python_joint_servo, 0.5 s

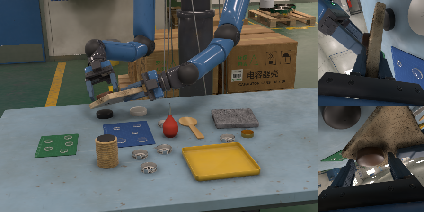R joints 29 -2 108 45 -64 -33, 559 -324 901, 82 26 -50, -13 95 27, 74. L joints -29 29 55 75 -53 -19, 562 -248 895, 13 -95 -28, 36 31 -88, 23. Torso joints 667. Base. Camera 2040 -29 1372, -94 -7 -33, -6 100 -3
right.servo_j([0.513, -0.042, 1.877, 0.778, -1.116, -0.584])
right.gripper.move(0.074)
left.servo_j([-0.507, 0.498, 0.959, 1.305, -0.922, -0.340])
left.gripper.move(0.023)
torso.move(0.667)
base.move(0.000, 0.000, 0.000)

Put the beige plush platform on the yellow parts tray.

right.servo_j([0.514, -0.043, 1.878, 0.778, -1.116, -0.583])
right.gripper.move(0.034)
left.servo_j([-0.506, 0.496, 0.962, 1.310, -0.922, -0.343])
left.gripper.move(0.000)
